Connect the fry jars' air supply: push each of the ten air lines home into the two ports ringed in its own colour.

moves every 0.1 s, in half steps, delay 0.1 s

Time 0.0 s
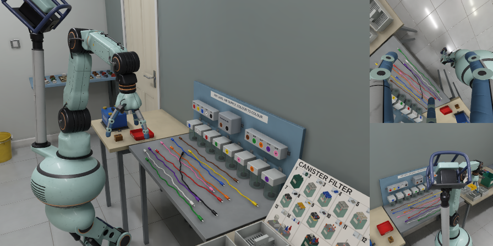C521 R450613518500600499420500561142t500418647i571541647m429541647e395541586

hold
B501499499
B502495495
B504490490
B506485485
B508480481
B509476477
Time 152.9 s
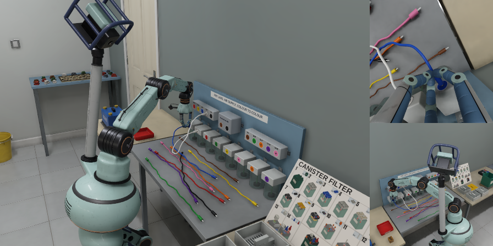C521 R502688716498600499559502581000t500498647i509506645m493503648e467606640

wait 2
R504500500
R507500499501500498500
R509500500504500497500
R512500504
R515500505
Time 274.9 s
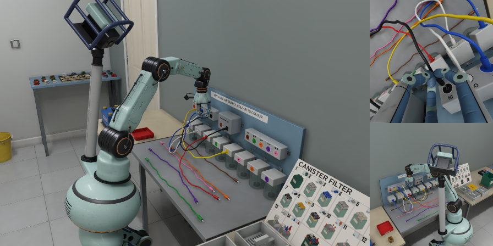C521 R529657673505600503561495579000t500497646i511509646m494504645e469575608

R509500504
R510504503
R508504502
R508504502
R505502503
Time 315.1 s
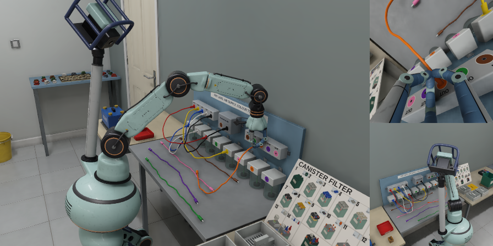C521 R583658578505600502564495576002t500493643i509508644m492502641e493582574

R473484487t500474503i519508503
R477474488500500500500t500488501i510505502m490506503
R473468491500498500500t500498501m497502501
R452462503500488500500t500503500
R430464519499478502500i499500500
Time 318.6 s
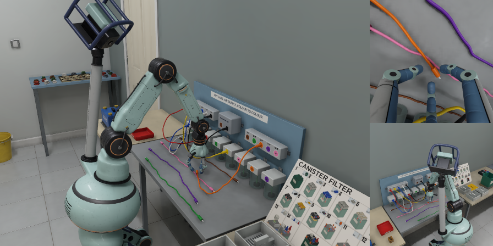C521 R521709612499600501450499587040t500472646i524514647m476514647e478574592

R505514503
R504504500
R509500500
R518500500
R523500498
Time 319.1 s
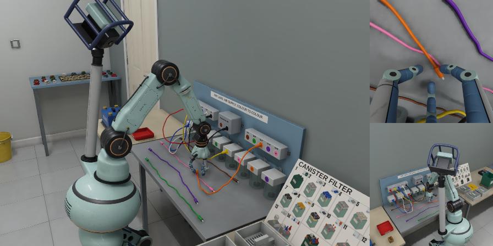C521 R524711613499600501450499587040t500472646i524514647m476514647e480576593

R525500499
R524500501
R522500500i500499500m499499500
R513500500
R504498500
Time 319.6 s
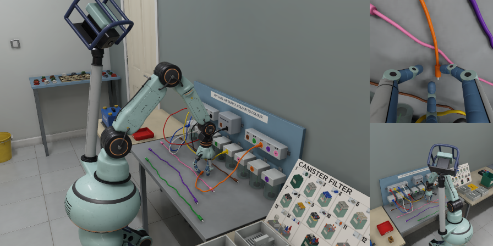C521 R529711613499600501450499587040t500472646i524514647m476514647e483578593

R498488499500502500500
R495478497500506500500
R485480495500512500500
R476484490500516500500m499500500
R473488491499514502500
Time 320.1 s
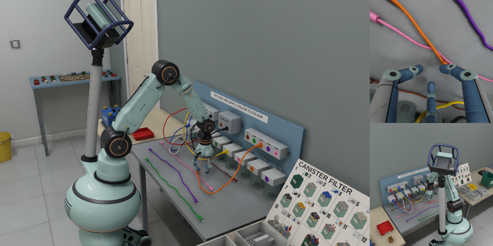C521 R526707611500600501457499590039t500472646i524514647m476514647e479574592

R478490491499512502500m499500500
R487496496500508500500
hold
R500500500
Rm501500500
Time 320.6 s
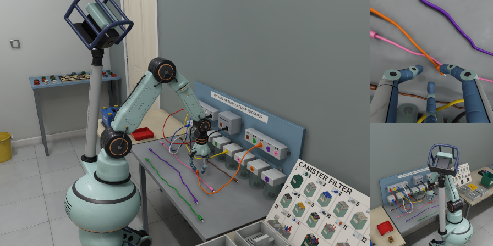C521 R523706610500600501462499593040t500472646i524514647m475514647e476572591

hold
hold
R497502501t500504499i494497498m505497498
R495504502500498500500t500517493i478488489m522488489
R493506501500496500500t500506498i492496497m508496497
R493508501497496501500t500498502i504502503m496502503
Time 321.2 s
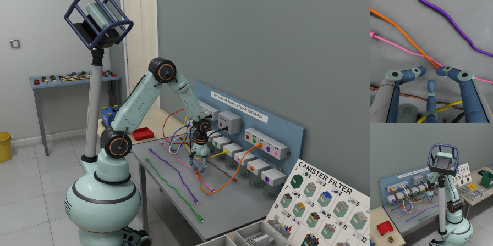C521 R522707610500600501461499592011t500483642i510506641m489506641e476572591

R493510501497496501500
R495510502500496500500
R495510502500496500500
R497510501500496500500
R500510500
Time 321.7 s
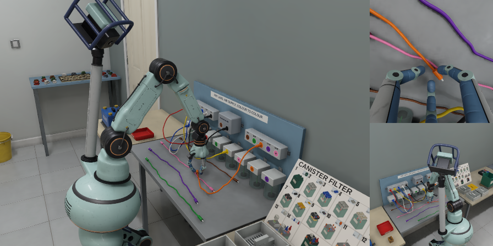C521 R521709611500600500457500590031t500477646i520512647m479512647e478573592

R500512500
R500512500
R500512500
R500510500
R500510500
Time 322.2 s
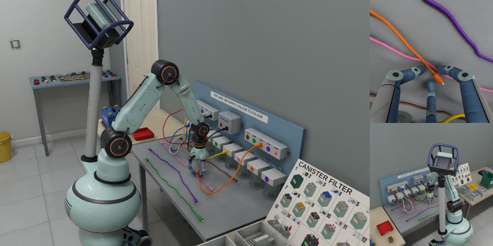C521 R521712611500600500457500590031t500477646i520512647m479512647e480575593

R500512500
R500500500
hold
hold
hold
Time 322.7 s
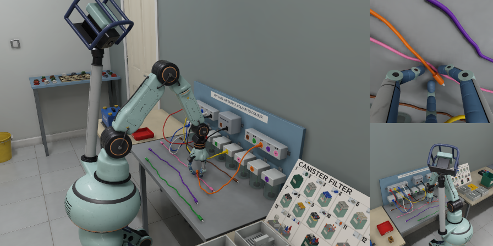C521 R521713611500600500457500590031t500476646i521512647m479512646e480575593

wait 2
R498500499500498500500t500502500i498499500m502499500
R498502499t500504500i495498500m504498500
Rt500504500i495498500m504498500
R501502498t500504500i495497500m504498500
Rt500504500i495497500m504498500
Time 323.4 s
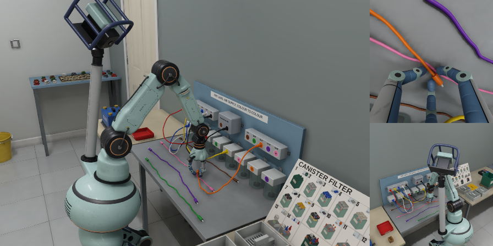C521 R520713611500600500456500590022t500481646i516510647m483510646e480575593

Rt500504500i496497500m504498500
Rt500505500i495497500m504498500
Rt500505500i495497500m504498500
Rt500505500i495497500m505498500
Rt500505500i499499500m500500499
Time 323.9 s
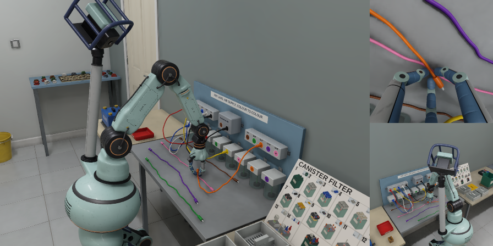C521 R520713610500600500456500590012t500487647i512508648m487507647e480575593

Rt500506500i499499499m500500499
Rt500506499
Rt500507499
Rt500507499
Rt500510494i488491493m511494494
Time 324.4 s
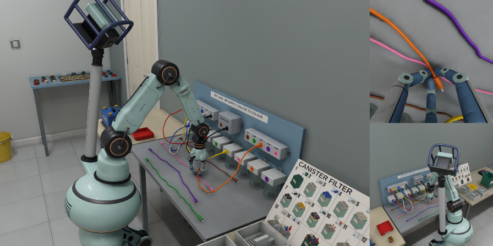C521 R521713610500600500456500590010t500492648i513510648m486507647e480575593

Rt500526482i468479475m531483477
Rt500537467i457472451m542477455
Rt500536467i458471449m538481457
Rt500533472i462473457m535484465
R501498498t500528478i466475466m530487474
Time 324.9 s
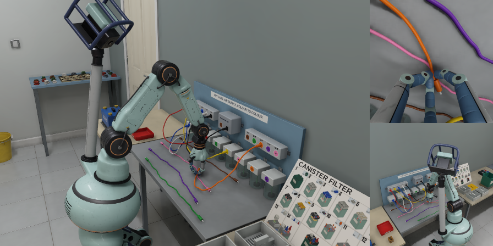C521 R521713610500600500456500590000t500496645i508510646m493500642e480575593

R498490490t500523484i471478475m525490482
R496482480t500518488i477481482m520493488
R496482469
R496486462
R497480470i476482481m521493487
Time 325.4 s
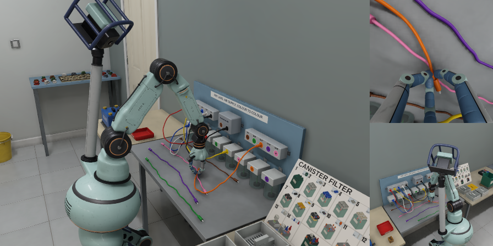C521 R520710605500600500456500590001t500495646i508509646m492500642e478573590

R498468481t500521485i474480478m523492484
R497464492t500525482i470478472m527489479
R500468500t500529478i466476466m531487473
R502480501t500532474i463474460m534485468
Rt500534469i460472453m537484461
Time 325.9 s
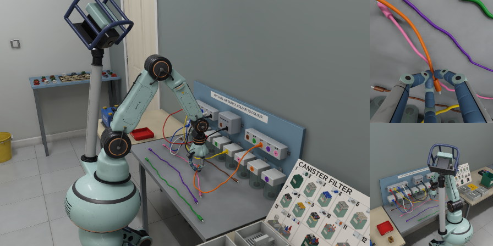C521 R520702602500600500456500590000t500496645i508509646m492499642e472568586

R500500500t500537465i458471446m539482455
Rm539482456
Ri459471447
hold
hold
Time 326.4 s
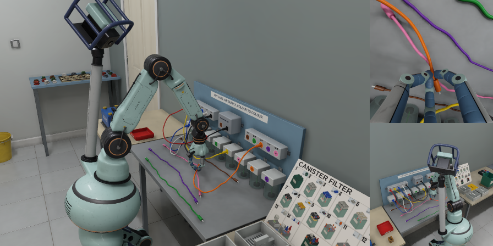C521 R520702602500600500456500590000t500496645i507509646m493499642e472568586

hold
hold
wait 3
R508512511
R515526523
R519534530
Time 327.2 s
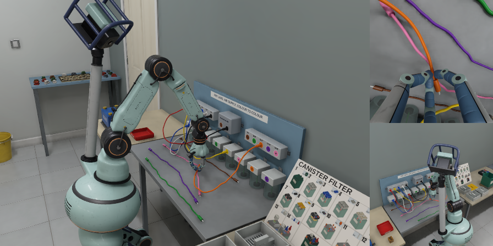C521 R521704604500600500456500590000t500496645i507510646m492499642e475570588

R519536530
R518532527
R515526523t500533471i462472455m536485464
R509514513t500529477i466475464m532487472
R503504504t500524482i470478473m527490480
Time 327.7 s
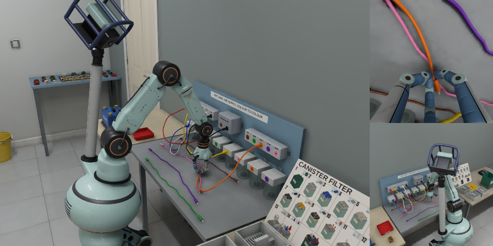C521 R525712611500600500456500590000t500496645i507509646m492499642e481576593

Rt500519488i476481481m521493487
Ri477482482m520494488
R500500500i477482481m521494487
hold
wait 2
Rm520492487
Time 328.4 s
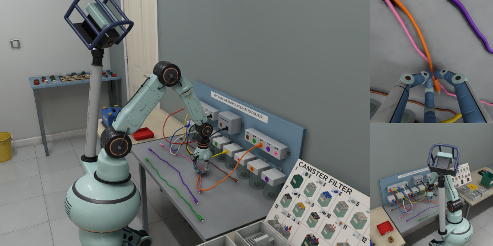C521 R525712611500600500456500590001t500495646i508509646m492499642e481576593

Rt500515490i481484485m516495490
Rt500499497i495493494m502502498
Rt500482500i511502499m488511503
Rt500478501i516506501m485516505
Rt500478501i516508501m486515504
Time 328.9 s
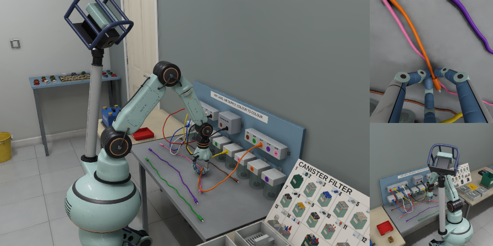C521 R525712611500600500456500590022t500480646i516510645m483507645e481576593

Rt500490501i509505501m492508502
Rt500498500i503501500
Rt500502500m497502500
hold
Ri499500500
